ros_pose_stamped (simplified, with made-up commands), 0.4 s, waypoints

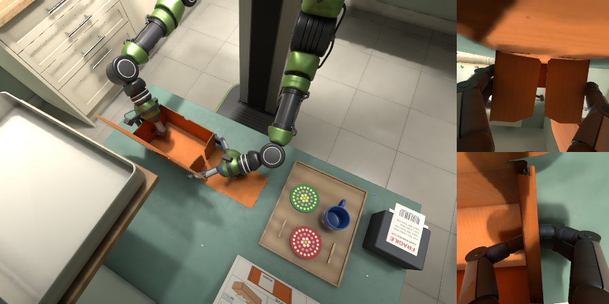R 565 -146 31, 28 -5 -96, -5 -100 3, 4, tips 0 -9 124, 12 12 128, -12 11 129. L 551 64 43, -3 -94 -35, 100 -3 0, 126, tips 0 90 135, 12 -62 147, -12 -63 147. Base. Camera 765 316 753, -33 -23 -91, -48 88 -5
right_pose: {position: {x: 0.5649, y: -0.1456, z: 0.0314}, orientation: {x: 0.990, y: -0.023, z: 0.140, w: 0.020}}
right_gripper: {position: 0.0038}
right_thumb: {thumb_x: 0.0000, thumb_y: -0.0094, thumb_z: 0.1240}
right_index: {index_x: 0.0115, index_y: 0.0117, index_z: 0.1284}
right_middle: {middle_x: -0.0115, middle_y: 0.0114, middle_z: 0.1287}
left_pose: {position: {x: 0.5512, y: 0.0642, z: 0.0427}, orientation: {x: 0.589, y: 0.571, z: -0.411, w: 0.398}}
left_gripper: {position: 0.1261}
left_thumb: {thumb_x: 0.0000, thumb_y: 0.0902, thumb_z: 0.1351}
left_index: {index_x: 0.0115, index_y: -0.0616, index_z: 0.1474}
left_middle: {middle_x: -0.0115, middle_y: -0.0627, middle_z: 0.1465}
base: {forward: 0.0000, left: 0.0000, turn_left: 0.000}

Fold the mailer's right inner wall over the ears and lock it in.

right_pose: {position: {x: 0.5647, y: -0.1463, z: 0.0242}, orientation: {x: 0.990, y: -0.026, z: 0.139, w: 0.016}}
right_gripper: {position: 0.0000}
right_thumb: {thumb_x: 0.0000, thumb_y: 0.0004, thumb_z: 0.1196}
right_index: {index_x: 0.0115, index_y: -0.0010, index_z: 0.1228}
right_middle: {middle_x: -0.0115, middle_y: -0.0026, middle_z: 0.1217}
left_pose: {position: {x: 0.5517, y: 0.0636, z: 0.0429}, orientation: {x: 0.588, y: 0.567, z: -0.414, w: 0.402}}
left_gripper: {position: 0.1202}
left_thumb: {thumb_x: 0.0000, thumb_y: 0.0879, thumb_z: 0.1366}
left_index: {index_x: 0.0115, index_y: -0.0590, index_z: 0.1479}
left_middle: {middle_x: -0.0115, middle_y: -0.0573, middle_z: 0.1476}
base: {forward: 0.0000, left: 0.0001, turn_left: 0.000}
